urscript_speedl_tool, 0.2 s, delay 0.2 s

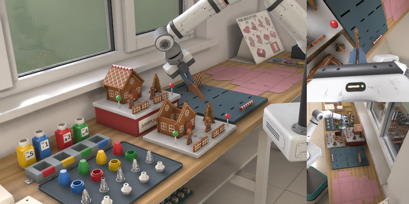R 125 467 1405, 44 84 32, 81 -53 27, 6. Base. Camera 639, -1 36 93, 100 4 0

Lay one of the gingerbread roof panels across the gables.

speedl(in_tool([-0.080, -0.099, -0.090, -0.22, 0.25, -0.61]), a=5)
rq_move(240)
set_base([0.000, 0.000, 0.00])
